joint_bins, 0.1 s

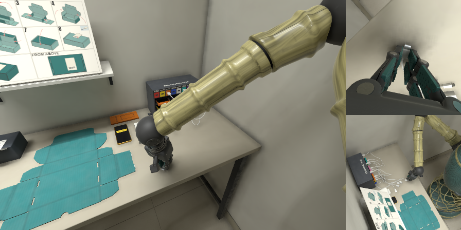R joints 131 13 57 128 -84 -62 -52, 542 47 28, 29 -13 -95, 40 92 0, 15. Torso joints 484. Base. Camera 139 3 531, 83 3 -56, 3 -100 0

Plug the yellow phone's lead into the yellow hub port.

129 130 127 131 125 130 125 0 128 128 128 128
